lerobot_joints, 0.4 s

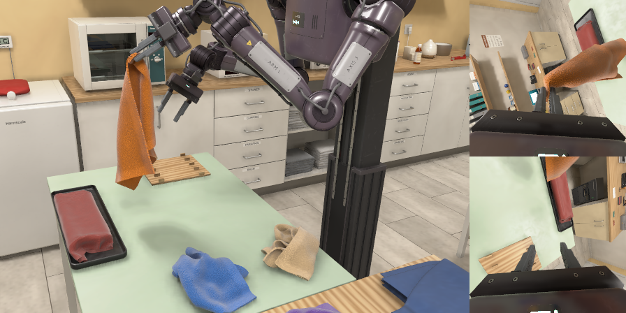R joints -19 4 22 126 -53 -65 -40, 436 -290 1060, 58 0 -82, 80 -18 57, 50. L joints 28 1 -29 110 -18 -78 -70, 595 -36 1296, 78 -31 -55, -42 40 -82, 6. Torso joints 941. Base. Camera 884 1050 1482, -42 -82 -38, -89 45 2
{"right_j1.pos": -19.3, "right_j2.pos": 3.8, "right_j3.pos": 21.9, "right_j4.pos": 126.1, "right_j5.pos": -52.6, "right_j6.pos": -64.7, "right_j7.pos": -39.7, "right_grip.pos": 45, "left_j1.pos": 28.3, "left_j2.pos": 0.6, "left_j3.pos": -29.4, "left_j4.pos": 110.3, "left_j5.pos": -18.4, "left_j6.pos": -77.7, "left_j7.pos": -70.5, "left_grip.pos": 6, "t1.pos": 940.9, "forward.pos": 0.0, "left.pos": 0.0, "turn_left.pos": 0.0}

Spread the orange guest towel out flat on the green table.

{"right_j1.pos": -19.3, "right_j2.pos": 3.8, "right_j3.pos": 21.9, "right_j4.pos": 126.1, "right_j5.pos": -52.6, "right_j6.pos": -64.7, "right_j7.pos": -39.7, "right_grip.pos": 45, "left_j1.pos": 28.5, "left_j2.pos": 0.6, "left_j3.pos": -29.1, "left_j4.pos": 110.0, "left_j5.pos": -18.5, "left_j6.pos": -77.2, "left_j7.pos": -70.6, "left_grip.pos": 6, "t1.pos": 941.0, "forward.pos": -4.2, "left.pos": -0.2, "turn_left.pos": 0.0}
